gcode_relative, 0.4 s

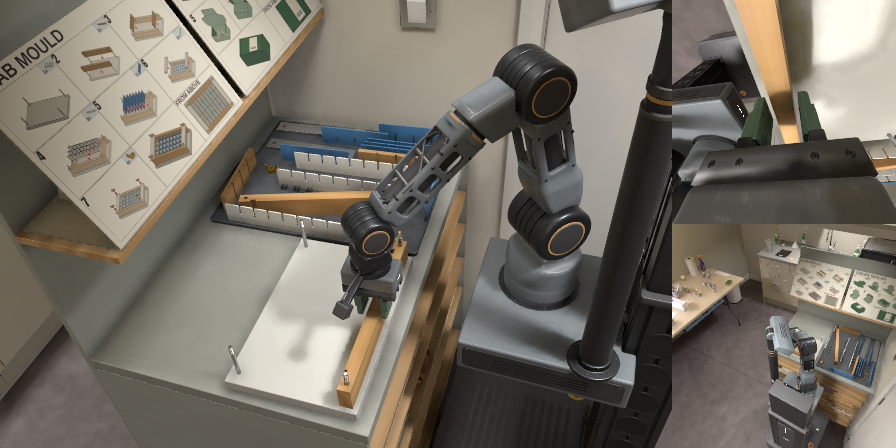R 323 239 83, 0 0 -100, 100 4 0, 34. Base. Camera 18 934 968, 34 -66 -67, -92 -37 -10

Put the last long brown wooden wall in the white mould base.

G91 G1 X40.3 Y-47.7 Z31.0 A0.1 B-0.1 C-12.4 S41.8
